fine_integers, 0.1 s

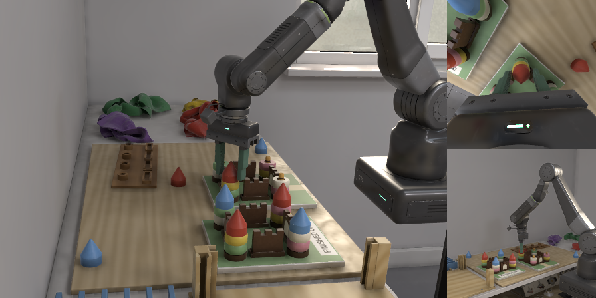R 555 58 913, 0 0 -100, 71 -70 0, 48. Base. Camera 796 1190 1339, -18 -93 -31, -98 18 4
55490,5804,91265,-28987,-12099,39,4810,0,0,0

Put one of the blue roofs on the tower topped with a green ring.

55348,5582,94692,-28988,-12100,45,5810,1,3,0
